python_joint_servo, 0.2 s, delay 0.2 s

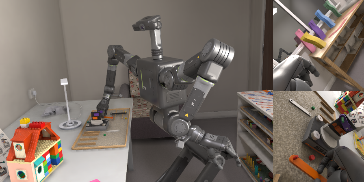R joints -23 112 -56 98 49 40 5, 215 -540 32, 15 -11 -98, 64 76 1, 4, tips 18 33 107, 19 59 109, 6 45 62, -10 42 56, -22 41 51. L joints 8 119 -62 126 62 -89 158, 46 622 170, -37 25 -89, 52 -74 -42, 35, tips 15 -12 124, 15 -81 125, 7 -44 74, -10 -41 66, -22 -39 60. Torso joints 283. Base. Camera 665 1323 696, -35 -90 -24, -92 38 -7
right.servo_j([-0.395, 1.960, -0.973, 1.710, 0.847, 0.693, 0.081])
right.gripper.move(0.004)
right.move_thumb(0.018, 0.033, 0.107)
right.move_index(0.019, 0.059, 0.109)
right.move_middle(0.006, 0.045, 0.062)
right.move_ring(-0.010, 0.042, 0.056)
right.move_little(-0.022, 0.041, 0.051)
left.servo_j([0.136, 2.084, -1.086, 2.201, 1.091, -1.554, 2.754])
left.gripper.move(0.035)
left.move_thumb(0.015, -0.012, 0.124)
left.move_index(0.015, -0.081, 0.125)
left.move_middle(0.007, -0.044, 0.074)
left.move_ring(-0.010, -0.041, 0.066)
left.move_little(-0.022, -0.039, 0.060)
torso.move(0.283)
base.move(0.000, 0.000, 0.000)

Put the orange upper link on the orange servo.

right.servo_j([-0.474, 2.006, -0.946, 1.636, 0.819, 0.880, 0.405])
right.gripper.move(0.000)
right.move_thumb(0.018, 0.040, 0.104)
right.move_index(0.019, 0.051, 0.105)
right.move_ring(-0.010, 0.044, 0.055)
right.move_little(-0.022, 0.042, 0.051)
left.move_middle(0.006, -0.044, 0.073)
left.move_ring(-0.010, -0.041, 0.065)
left.move_little(-0.021, -0.039, 0.060)
